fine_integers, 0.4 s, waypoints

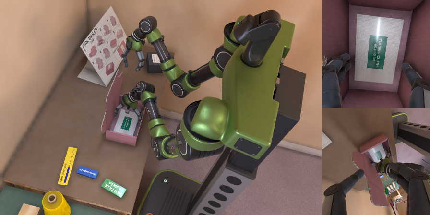R 532 -274 275, -19 44 -88, -96 10 26, 55, tips 0 -36 145, 12 36 146, -12 36 147. L 468 -123 44, -5 15 -99, 98 21 -1, 118, tips 0 68 146, 12 -67 146, -12 -67 147. Base. Camera 110 741 1372, 13 -60 -79, -91 -38 14
53182,-27404,27453,-18879,22214,7115,5520,0,-3649,14550,1152,3609,14642,-1151,3553,14653,46795,-12306,4356,-18946,-23362,-1337,11792,0,6821,14552,1152,-6699,14647,-1152,-6661,14697,0,0,0

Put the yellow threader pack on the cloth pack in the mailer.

53188,-27401,27451,-18882,22216,7096,5534,0,-3672,14552,1152,3654,14639,-1152,3530,14647,46784,-12322,12035,-18924,-23344,-1345,11803,0,6886,14552,1151,-6655,14651,-1152,-6679,14679,-5,11,3
